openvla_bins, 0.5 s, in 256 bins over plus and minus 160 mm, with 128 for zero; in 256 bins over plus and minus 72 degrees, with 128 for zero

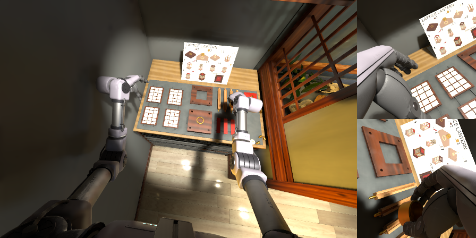R 380 -106 862, 28 23 93, -44 -83 34, 37, tips 15 19 124, 23 70 125, 5 72 125, -12 42 56, -28 39 51. L -208 -171 725, 28 34 90, -21 93 -29, 96, tips 15 12 123, 26 -105 124, 5 -106 125, -16 -106 122, -40 -102 103. Base. Camera 949, 0 -36 -93

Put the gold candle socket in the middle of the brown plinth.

39 168 150 120 109 80 59 128 128 128 128 128 128 128 128 128 128 128 128 128 128 128 128 128 128 128 128 128 255 128 128 128 128 128 128 128 128 128 128 128 128 128 128 128 128 128 128
